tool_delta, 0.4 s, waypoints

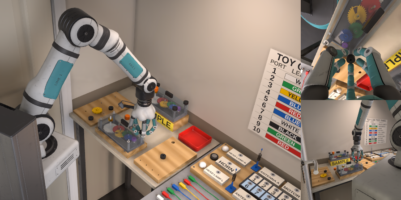R 36 1034 1231, 0 100 0, 92 0 40, 32, tips 0 -24 147, 23 -7 147, 15 19 146, -14 20 146, -23 -8 146. Base. Camera 1928, 4 58 82, 100 -7 0

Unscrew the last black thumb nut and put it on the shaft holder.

R501499500500500598499t500500500i500500500m500500500r500500500l500500500
